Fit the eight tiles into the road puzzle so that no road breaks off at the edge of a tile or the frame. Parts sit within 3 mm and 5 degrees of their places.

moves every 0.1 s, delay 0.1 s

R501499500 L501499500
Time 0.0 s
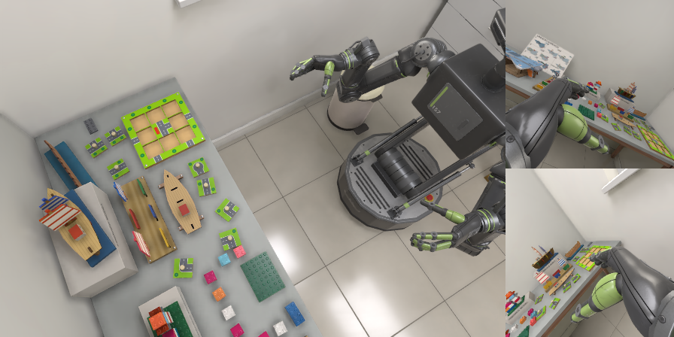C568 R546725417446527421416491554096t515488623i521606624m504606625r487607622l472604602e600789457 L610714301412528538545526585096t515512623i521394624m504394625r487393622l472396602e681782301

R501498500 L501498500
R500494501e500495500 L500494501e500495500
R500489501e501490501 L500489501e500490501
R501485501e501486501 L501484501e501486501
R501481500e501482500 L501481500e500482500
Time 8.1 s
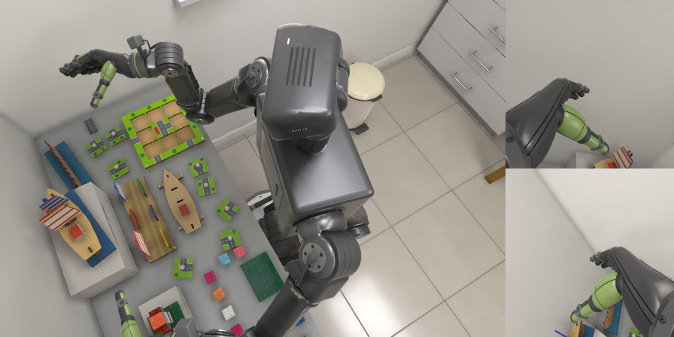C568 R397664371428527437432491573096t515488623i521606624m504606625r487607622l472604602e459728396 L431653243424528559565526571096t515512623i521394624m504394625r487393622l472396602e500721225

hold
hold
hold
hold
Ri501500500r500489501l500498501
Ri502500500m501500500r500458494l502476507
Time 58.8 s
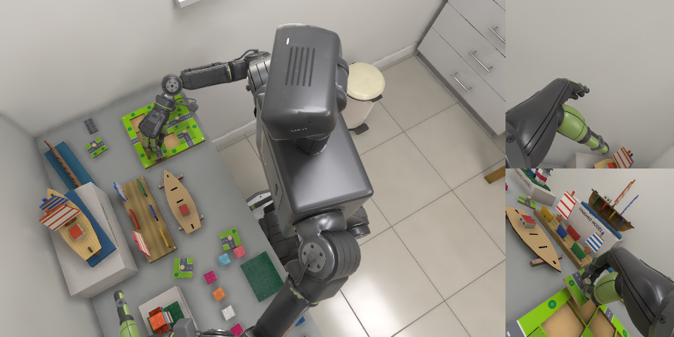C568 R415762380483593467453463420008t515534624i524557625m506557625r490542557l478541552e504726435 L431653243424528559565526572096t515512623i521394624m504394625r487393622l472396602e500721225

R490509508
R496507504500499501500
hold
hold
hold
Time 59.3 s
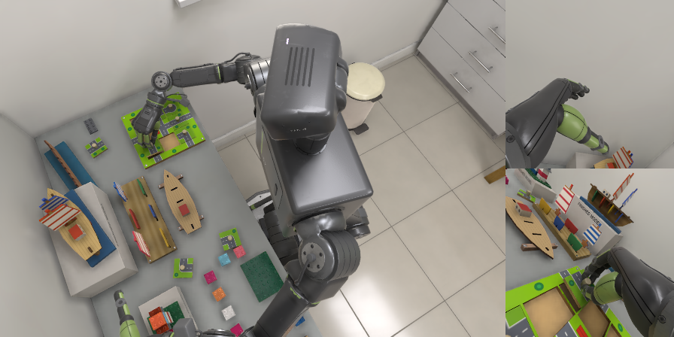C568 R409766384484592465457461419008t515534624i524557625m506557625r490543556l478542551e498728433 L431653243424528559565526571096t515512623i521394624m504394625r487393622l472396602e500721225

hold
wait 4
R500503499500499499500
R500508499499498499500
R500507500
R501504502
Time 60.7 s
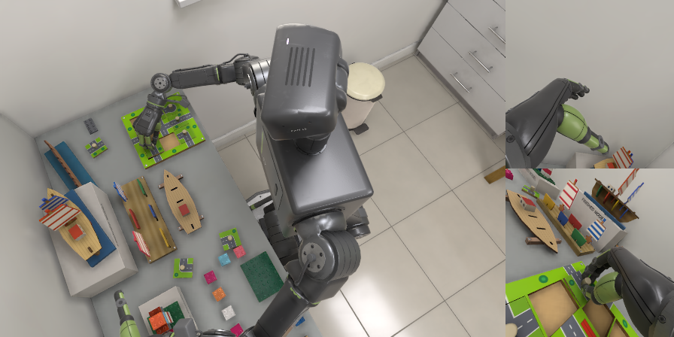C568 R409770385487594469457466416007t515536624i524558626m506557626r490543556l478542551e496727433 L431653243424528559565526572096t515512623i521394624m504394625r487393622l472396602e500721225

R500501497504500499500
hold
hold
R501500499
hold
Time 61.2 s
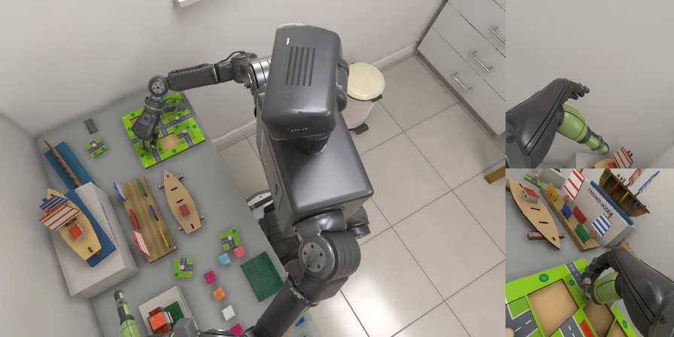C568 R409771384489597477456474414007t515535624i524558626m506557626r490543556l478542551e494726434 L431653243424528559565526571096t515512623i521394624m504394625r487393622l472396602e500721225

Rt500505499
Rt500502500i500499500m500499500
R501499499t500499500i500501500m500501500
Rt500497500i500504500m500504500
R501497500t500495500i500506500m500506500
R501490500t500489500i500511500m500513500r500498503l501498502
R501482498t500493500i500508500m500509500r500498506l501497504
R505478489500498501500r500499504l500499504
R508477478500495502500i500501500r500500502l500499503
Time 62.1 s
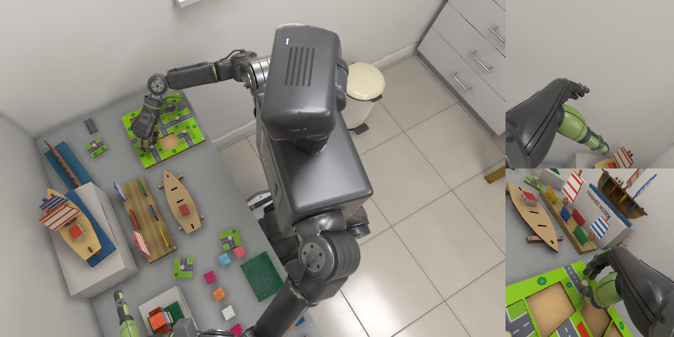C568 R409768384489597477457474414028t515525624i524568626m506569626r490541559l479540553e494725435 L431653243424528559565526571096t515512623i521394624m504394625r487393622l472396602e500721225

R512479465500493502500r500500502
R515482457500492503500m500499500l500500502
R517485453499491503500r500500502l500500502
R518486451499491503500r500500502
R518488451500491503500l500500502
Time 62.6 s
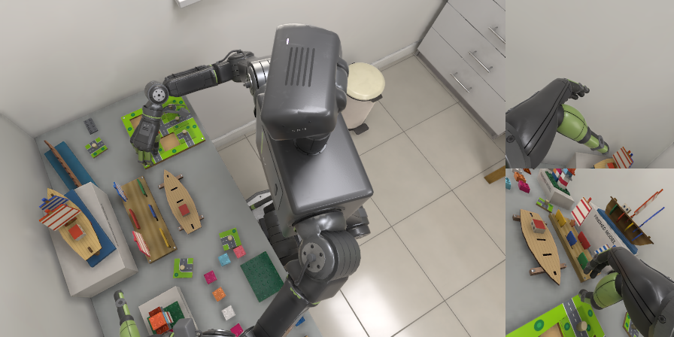C568 R415758365488596475469473409029t515525624i524569626m506569626r490541563l478539557e492725433 L431653243424528559565526572096t515512623i521394624m504394625r487393622l472396602e500721225

R517490452500492504500r500500502
R517491452499492504500
R518492451499491503500l501500501
R518494451500491503500r500499501
R518495451500492503500
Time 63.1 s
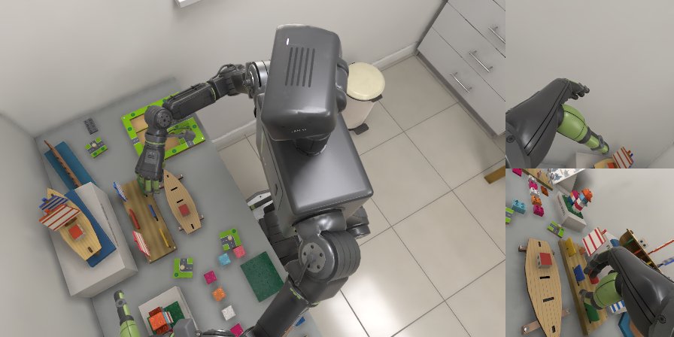C568 R424753338486595473486471405029t515525624i524569626m506569626r490541565l478539559e485731424 L431653242424528559565526572096t515512623i521394624m504394625r487393622l472396602e500721225

R518496451500492504500e488514466
R517498452500492504500e490513464
R517499451500491504500e490511463
R518501452500491503500
R518505452500492503500
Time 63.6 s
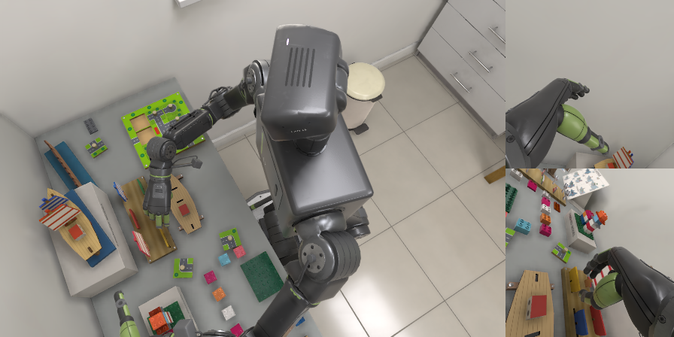C568 R432752311484595472503472404029t515525624i524569626m506569626r490540566l479539559e478738405 L431653242424528559565526572096t515512623i521394624m504394625r487393622l472396602e500721225

R517508453500492504500
R517512454500492504500
R516517458500492504500
R513522468500493503500e495499480
R508523480499494503500e493497491
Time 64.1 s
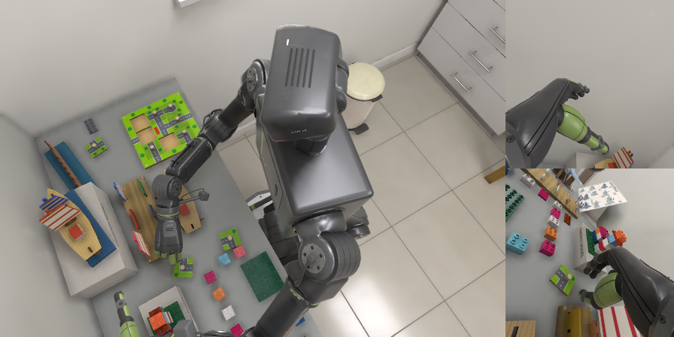C568 R441758285483594470520474406029t515525624i524569626m506569626r490540566l479539559e475740386 L431653242424528559565526572096t515512623i521394624m504394625r487393622l472396602e500721225

R504519491499496502500
R502513498500498501500
R501507501
hold
R501499501
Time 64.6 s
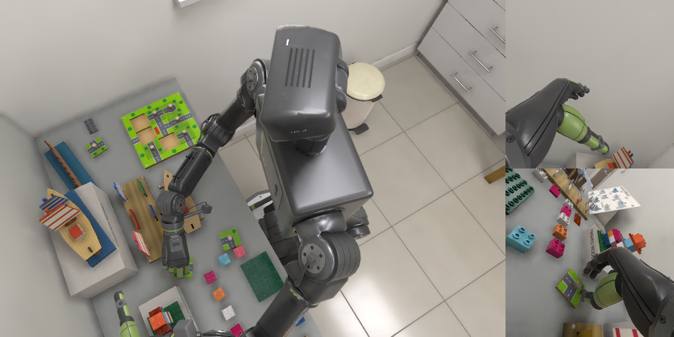C568 R443767279482593469527475407029t515525624i524569626m506569626r490540566l479539559e473740383 L431653242424528559565526572096t515512623i521394624m504394625r487393622l472396602e500721225

hold
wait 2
R500499502
hold
R500498502
hold
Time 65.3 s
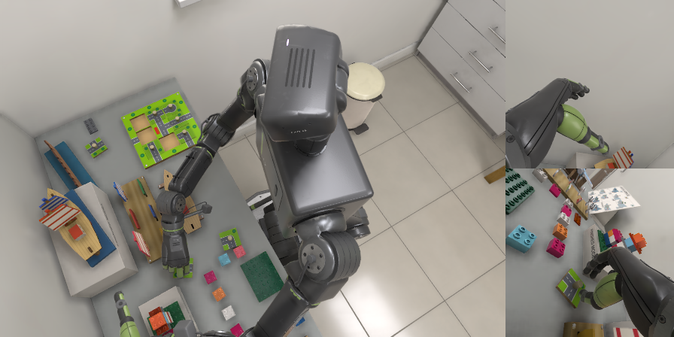C568 R443767279482593469527475407029t515525624i524569626m506569626r490540566l479539559e473740383 L431653242424528559565526572096t515512623i521394624m504394625r487393622l472396602e500721225

hold
hold
R501506500t500505500i500494500m500494500
R502512500
R502511500t500505500i500494500m500494500
R502507501t500504500i500494500m500494500
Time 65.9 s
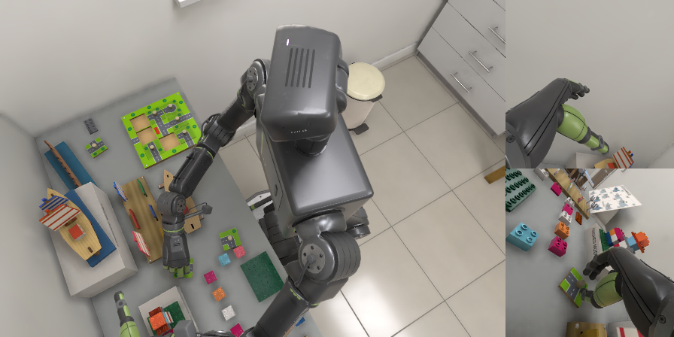C568 R443770279482594470527475407021t515528624i524565626m506564626r490540566l479539559e474740383 L431653242424528559565526572096t515512623i521394624m504394625r487393622l472396602e500721225

R502505501t500504500i500494500m500494500
R501504501t500504500i500493499m500494499
R500502501t500504500i500493499m500494499
Rt500499500i500496500m500499500
Rt501504499i499498500m500498499
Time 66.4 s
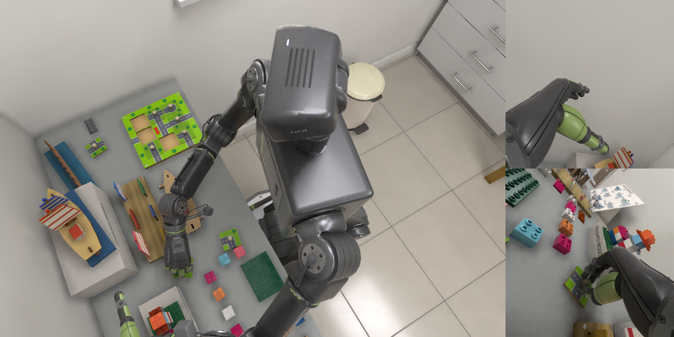C568 R443773279482593469527475407009t515533625i524557626m506557626r490540566l479539559e475741383 L431653242424528559565526572096t515512623i521394624m504394625r487393622l472396602e500721225

Rt501509497i498497498m500496498r500500497l500500497
Rt501508498i499498498m500497498
R501500501t501506498r500500497
Rr500500497l500500498
Rl500501498
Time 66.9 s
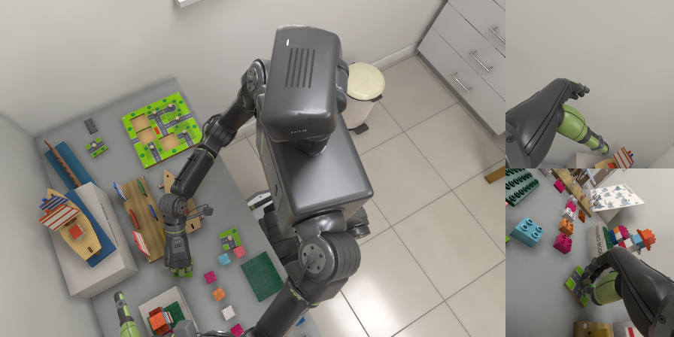C568 R443773279482593470526475407008t515534624i524557625m506557625r491540562l479539556e475741383 L431653242424528559565526572096t515512623i521394624m504394625r487393622l472396602e500721225

R501497501r500500497l500501498
R501492501i499497499r499501498l500501498
R500482502499501500500l500501498
R500471503499504501500r500501498
R498462509500507501500t501506499i499496499
R495456517500508500500r500501499l500500499
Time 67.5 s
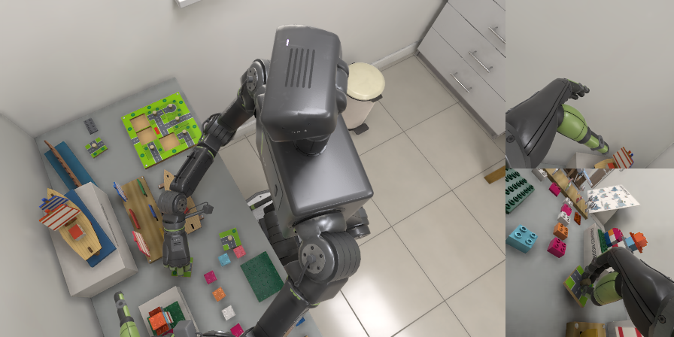C568 R443766279481593469524474406008t515534624i524557625m506556625r490541559l478541553e474740384 L431653242424528559565526572096t515512623i521394624m504394625r487393622l472396602e500721225

R491457526500509500500r499501499
R487463533500510501500t500507498m500497499
R485469539500509501500t500508498r500501499l500500499e499496524
R485476543500509500500r500501499
R484482545500509500500r500501499
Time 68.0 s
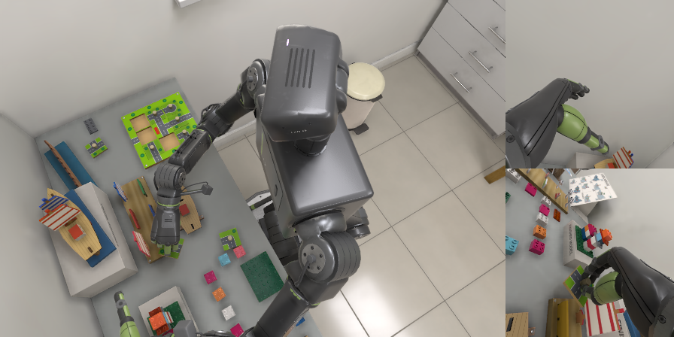C568 R438746294475593473509474404008t515534624i524557625m506556625r490542557l478541552e472738393 L431653242424528559565526571096t515512623i521394624m504394625r487393622l472396602e500721225

R483487547500509501500
R483491548500509501500
R483494549500510500500
R483496548500510500500
R482498548500509501500e517488534
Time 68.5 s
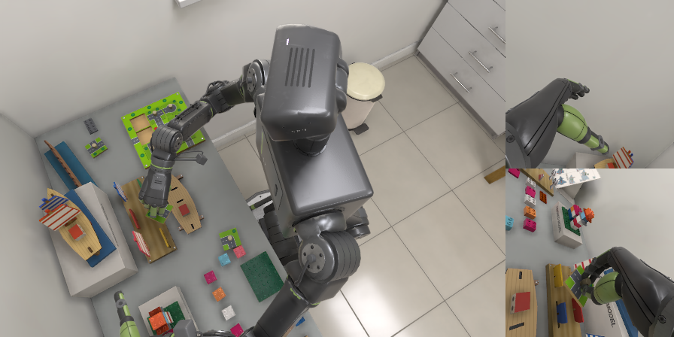C568 R428739320470593477492474404007t515534624i524557625m506556625r490543557l478541551e476733413 L431653242424528559565526571096t515512623i521394624m504394625r487393622l472396602e500721225

R482500548500509501500e519488532
R483502548500510501500
R483504548501510501500
R483505548501509501500
R483507547500509501500
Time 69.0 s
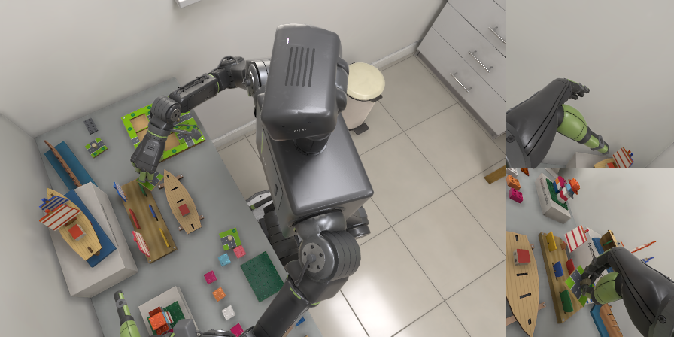C568 R419740346465592483475474407007t515534624i524557625m506556625r490543557l478541551e486725431 L431653242424528559565526571096t515512623i521394624m504394625r487393622l472396602e500721225

R482508547500509500500e518488518
R482509547501510500500
R483510546501510501500
R484512546501509501500
R484513546501509501500
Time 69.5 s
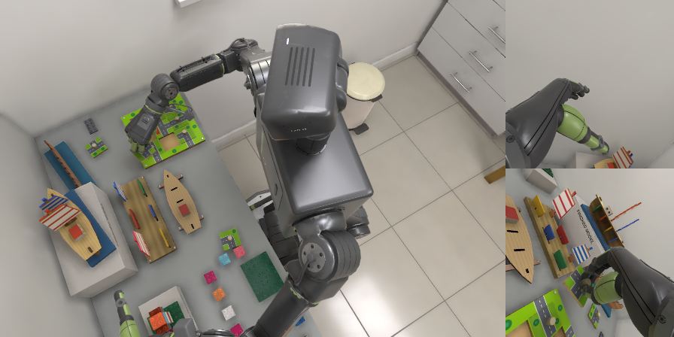C568 R409745372462592490459473413007t515534624i524557625m506556625r490543557l478541551e496718441 L431653243424528559565526571096t515512623i521394624m504394625r487393622l472396602e500721225

R484514545500510501500
R484516544500510501500
R484518544501509501500
R484520543501509501500
R486521537501509500500
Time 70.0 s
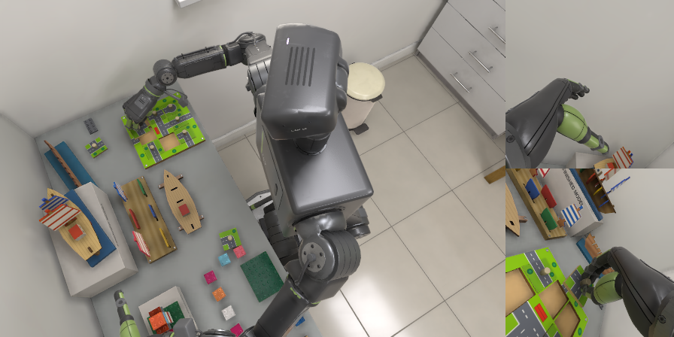C568 R399754397460591497445473421007t515534624i524557625m506556625r490543557l478541551e501716444 L431653243424528559565526571096t515512623i521394624m504394625r487393622l472396602e500721225

R490521529501508500500
R494517519501505501500
R497513510501504501500
R499508503
R501503500
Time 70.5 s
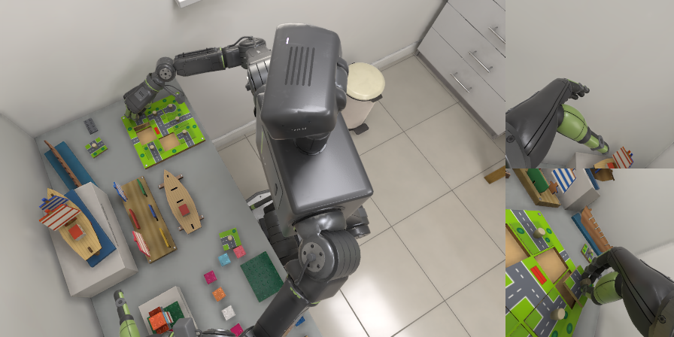C568 R394765412459591503436473428007t515534624i524557625m506556625r490543557l478541551e501719442 L431653243424528559565526571096t515512623i521394624m504394625r487393622l472396602e500721225

hold
hold
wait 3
R501498499
R501498498
hold
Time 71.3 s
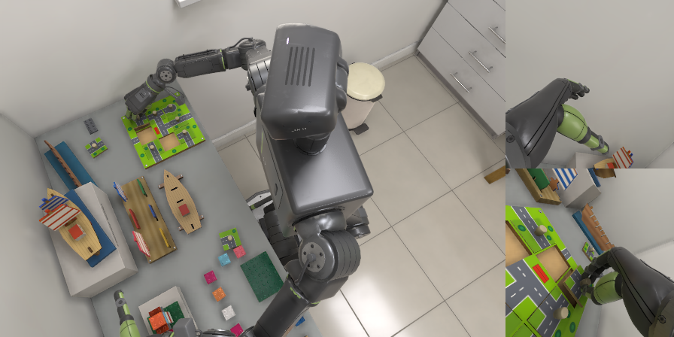C568 R394766412459591503435474429007t515534624i524557625m506556625r490543557l478541551e501719441 L431653243424528559565526571096t515512623i521394624m504394625r487393622l472396602e500721225

hold
hold
R500504500501499501500
R499509500503498501500t499508497m500498499r500500499l501501499
R500508499
R502504499
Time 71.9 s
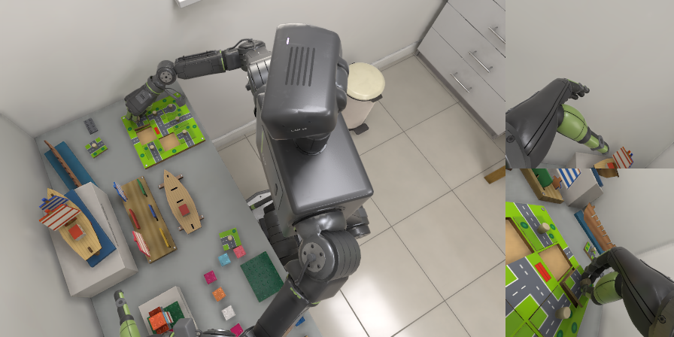C568 R393768412459591504436475427007t515534624i524557625m506556625r490543556l478541551e500720441 L431653243424528559565526571096t515512623i521394624m504394625r487393622l472396602e500721225

R505502499500500499500
R506502498500500497500
R502503499498500492500
R498504501496500488500
R497504501497500491500t502506498i499495498m500496498
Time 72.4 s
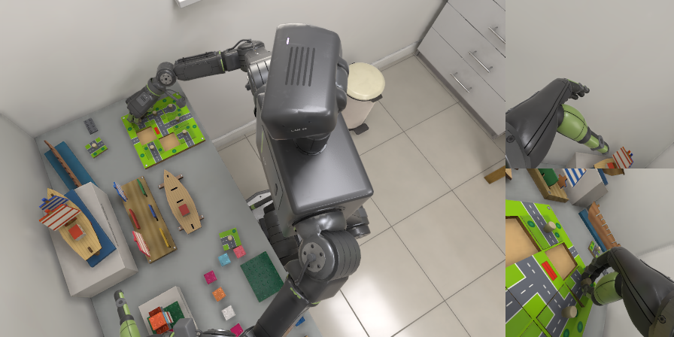C568 R394770411463593504435478427007t514535623i524557626m506557625r490543556l478542550e499720441 L431653243424528559565526571096t515512623i521394624m504394625r487393622l472396602e500721225

R498501501
R500499500
hold
hold
hold
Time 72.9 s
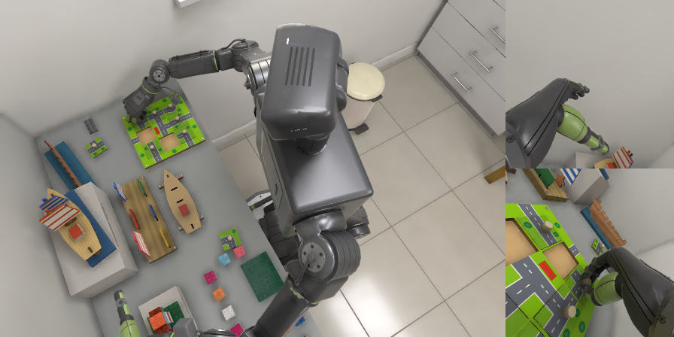C568 R393772412471596501434481428007t514535623i524556625m506557625r490543556l478542550e495719440 L431653243424528559565526571096t515512623i521394624m504394625r487393622l472396602e500721225

hold
Rt501505499i499497499m500498500
R501498500t500502500i500499500m500499500
Rt500499500i500501500m500501500
R501497500t500497500i500503500m500503500
R501490499t500495500i500505500m500505500
R499482498t500490500i501512500m500512500r500498504l500498504
R491481492502500501500t501494500i500509500m500509500r500499504l500499503
R480484486504501501500r500498507l501498505
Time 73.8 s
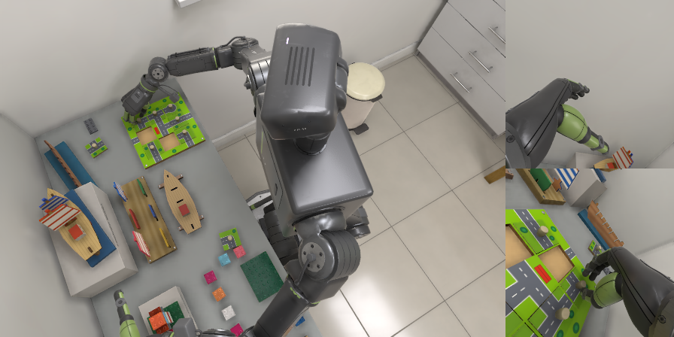C568 R393767411471596502434481427024t514527624i525566625m506566625r490541558l478541552e495718441 L431653243424528559565526571096t515512623i521394624m504394625r487393622l472396602e500721225

R471489478506502501500i499501500l500499502
R465493473507502502500t500499501r500500504e465511476
R462496471507502501500r500500502l500500502
R462497471507502500500r500500502
R462499472508502500500r500500502
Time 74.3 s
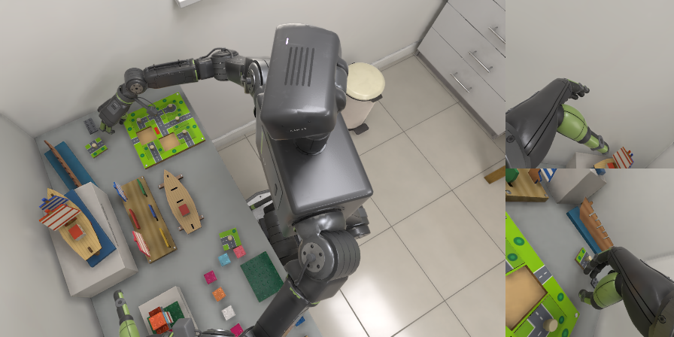C568 R374763399470594513432489428029t515524625i524569625m506569625r490540564l478540556e479721432 L431653243424528559565526572096t515512623i521394624m504394625r487393622l472396602e500721225

R464501473508502500500l500500502
R469503476507502499500r500500501
R475505481505502499500
R485506488503501499500l501500501
R493505493502501500500
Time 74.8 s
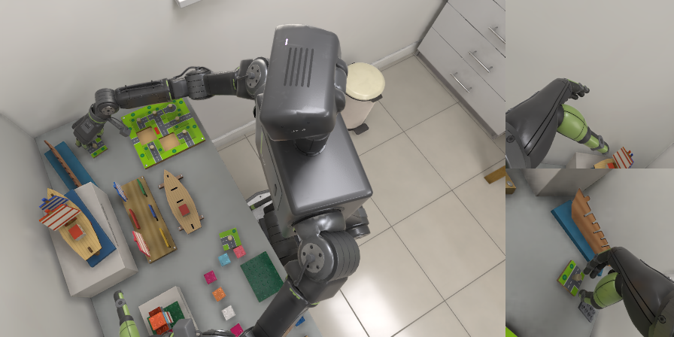C568 R357765387473593526429499430029t515524625i524569625m506569625r490540566l478540559e460720414 L431653242424528559565526572096t515512623i521394624m504394625r487393622l472396602e500721225

R498503497
hold
R501499500500500500500
hold
R501500500t500507500i500495500m500495500
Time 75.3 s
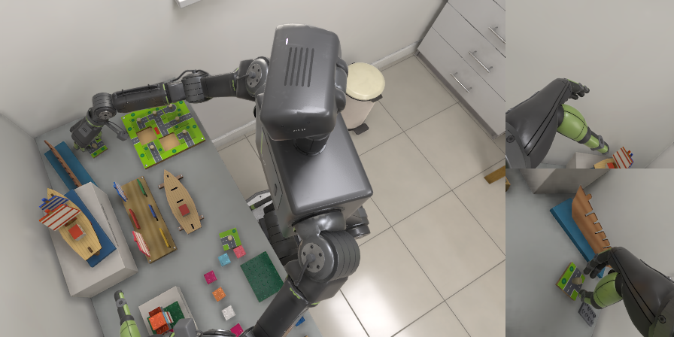C568 R356767386474593527428500430029t515524625i524569625m506569625r490540566l479540559e457720410 L431653243424528559565526571096t515512623i521394624m504394625r487393622l472396602e500721225

R501506499
R501511498t500506500i500495500m500495500
R501511498t500506500i500495500m500495500
R501508499t500505500i500495500m500495500
R501505500t500506500i500495500m500495500
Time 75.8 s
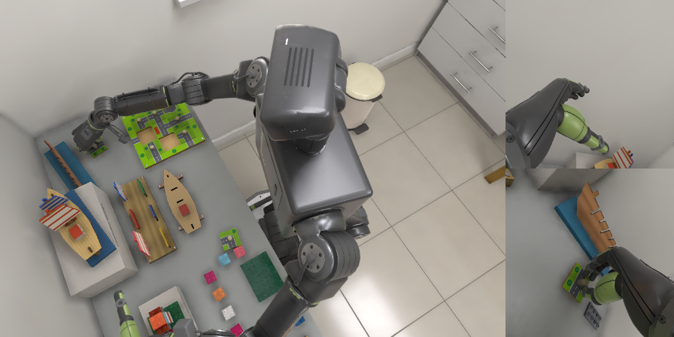C568 R356771385474593527428500430014t515533625i524562625m506562625r490540566l479540559e457721409 L431653242424528559565526572096t515512623i521394624m504394625r487393622l472396602e500721225

R501502500t500506500i500495500m500495500
R501501500t500503499i500499500m500499500
R501501500t501507497i499498498m500498498r500500499l500500499
Rt502510496i499496498m500496497r500500497l500500497
hold
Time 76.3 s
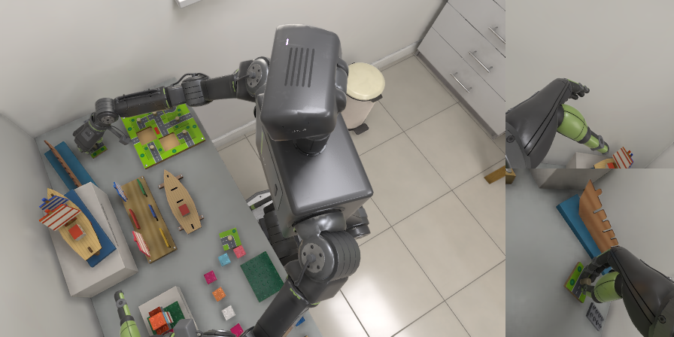C568 R356773385474593527428500430008t514536625i524559625m506559625r490540566l479540559e457721408 L431653242424528559565526571096t515512623i521394624m504394625r487393622l472396602e500721225

Rr500500497l501500497
Rr500500497l501501498
Rr500500497l501501498
R502495500r500500497l500500498
R502490500500499500500
R503485501500495501500r500501497l500500498
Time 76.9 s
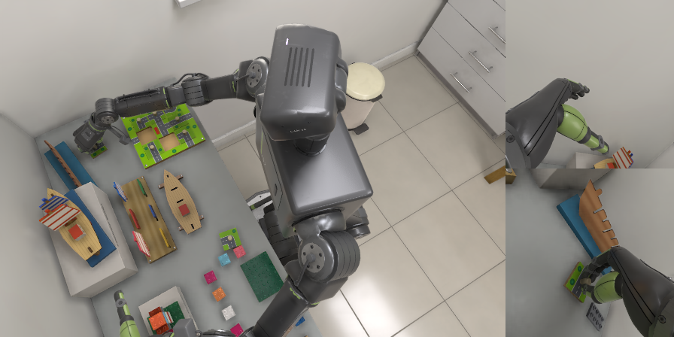C568 R356772385474593527428500430007t515536624i524559625m507559625r490540561l479540554e457721408 L431653242424528559565526571096t515512623i521394624m504394625r487393622l472396602e500721225

R506482502500490501500
R511483504500486501500
R516484505499483501500r500501498l500501499
R520487506499482500500
R522489507499482500500
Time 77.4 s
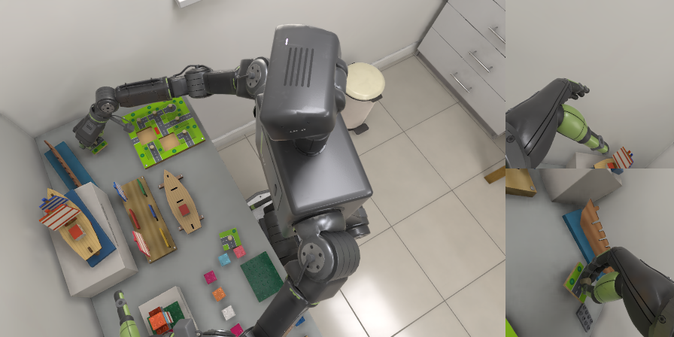C568 R360765386467592521444499417007t515536624i524559625m507559625r490541557l479541552e460719416 L431653242424528559565526571096t515512623i521394624m504394625r487393622l472396602e500721225

R522492507499482500500r499501499l500501499
R522493507498482501500
R523495507498482500500
R523496507499482500500
R523497506499482500500
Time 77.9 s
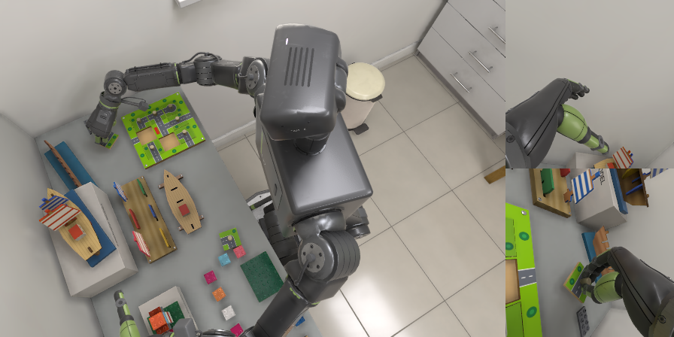C568 R371761390461592507475497403007t515536624i524559625m507559625r490542556l478542551e466717426 L431653243424528559565526571096t515512623i521394624m504394625r487393622l472396602e500721225

R523497507499482500500
R523498507499482500500
R522498507499482500500
R523500507498482500500
R523501507498482500500
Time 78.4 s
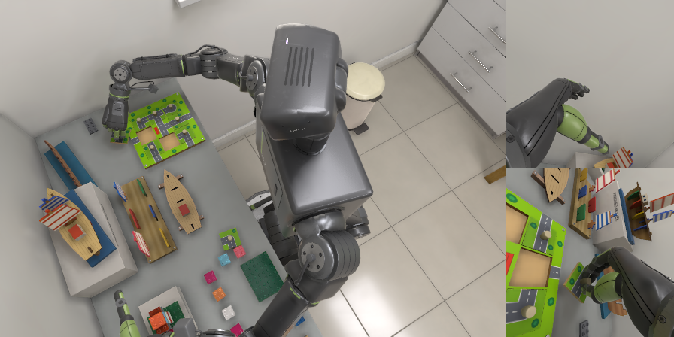C568 R383760393461592492509495400007t515536624i524559625m507559625r490542556l478542551e470716431 L431653243424528559565526571096t515512623i521394624m504394625r487393622l472396602e500721225

R522502507499482499500
R522503507499482499500
R522503506499483499500
R521504506499483499500
R517506505500485500500
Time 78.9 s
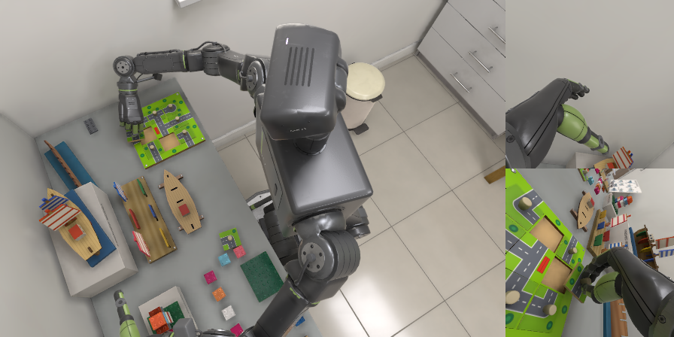C568 R395762396466591477541492409007t515536624i524559625m507559625r490542556l478542551e472714433 L431653243424528559565526571096t515512623i521394624m504394625r487393622l472396602e500721225

R513506504500488500500
R508506502500492499500
R504504500499495499500
R502501499500497500500
hold
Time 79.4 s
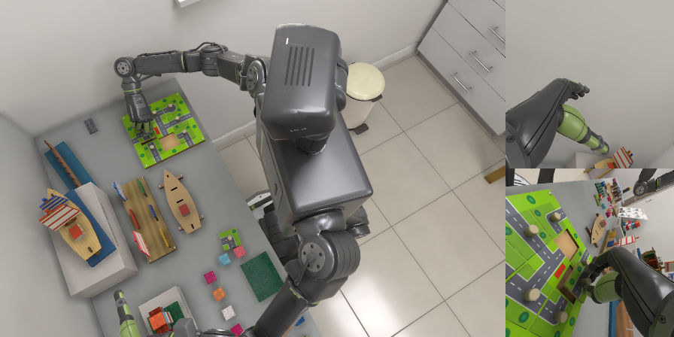C568 R401766397472591470558491419007t515536624i524559625m507559625r490542556l478542551e470714432 L431653243424528559565526571096t515512623i521394624m504394625r487393622l472396602e500721225

R501499500
hold
hold
R501504500498501501500
R500508501497501502500
R501508501498500502500t500508498i499495498m500497499r500501500
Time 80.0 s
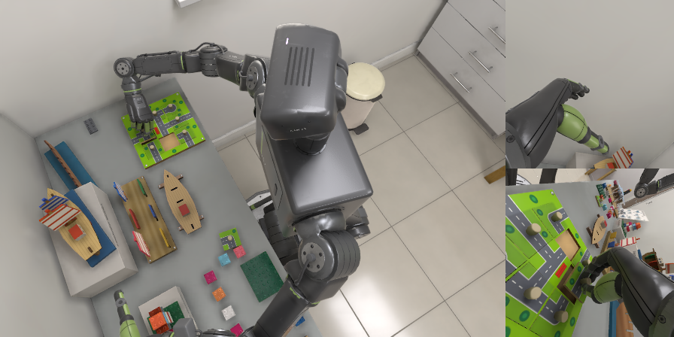C568 R401767398471591469559491420007t515536624i524559625m507559625r490542556l478542551e470715431 L431653243424528559565526571096t515512623i521394624m504394625r487393622l472396602e500721225

R501505501
R502502503
R502501504502501500500
R501502501508501498500
R500504497512500497500
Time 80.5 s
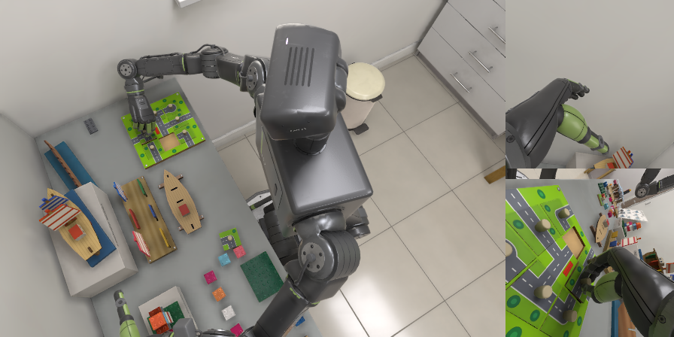C568 R401770399470590468558491419007t514536624i524558625m507559625r490543556l478542551e471716431 L431653243424528559565526571096t515512623i521394624m504394625r487393622l472396602e500721225

R500503496509500498500
R500501497504500499500
R500500498
hold
Rt502508498
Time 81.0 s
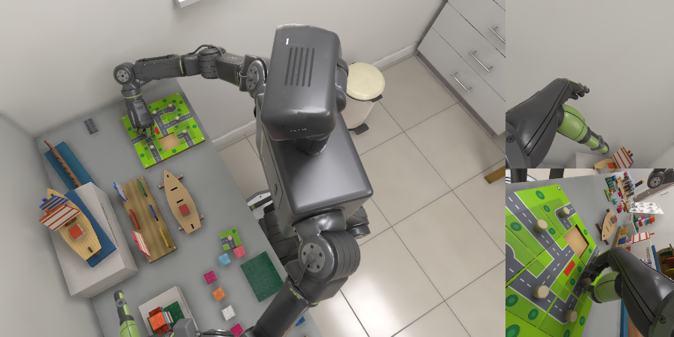C568 R401771398473594480558499419007t514537624i524558625m507559625r490543556l478542551e469715430 L431653243424528559565526571096t515512623i521394624m504394625r487393622l472396602e500721225

hold
Rt502506498i499497499
Rt500502500i500499500m500499500
R501499499t500499500i500501500m500501500
Rt500497500i500503500m500504500
R501497499t500495500i500505500m500506500
R501490499t500488499i500512500m500510500r500498503l500498503
R503482499500499500500t500491499i500507500m500506500r500499503l500499503
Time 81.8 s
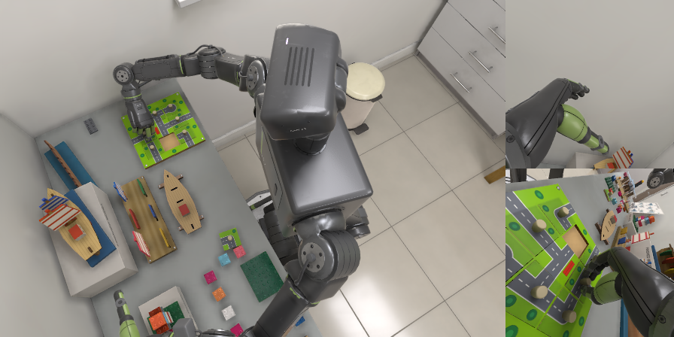C568 R401771398473594480558499419016t515532625i524563625m507564625r490543556l478542551e469715430 L431653243424528559565526571096t515512623i521394624m504394625r487393622l472396602e500721225

R509478491500495500500r500498506l501498506
R516478482500490500500t500499500i499500500l500499504
R524482472500486500500l500500503
R530486464500484500500r500500502l500500502
R533489461499484500500r500500502
